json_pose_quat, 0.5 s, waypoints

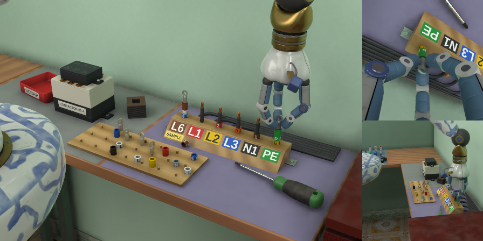R 598 -195 804, 0 0 -100, -12 99 0, 10, tips 0 -13 147, 12 7 147, -11 6 147. Base. Camera -151 -544 1243, 69 54 -48, 62 -78 1
{"arm": {"position": [0.598, -0.195, 0.804], "rotation": [0.001, 0.062, -0.998, 0.001], "gripper": 0.010, "thumb": [0.000, -0.013, 0.147], "index": [0.012, 0.007, 0.147], "middle": [-0.011, 0.006, 0.147]}, "base": [0.000, 0.000, 0.000]}

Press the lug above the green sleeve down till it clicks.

{"arm": {"position": [0.599, -0.195, 0.805], "gripper": 0.000, "thumb": [0.000, -0.010, 0.147], "index": [0.008, 0.005, 0.146], "middle": [-0.007, 0.005, 0.146]}}
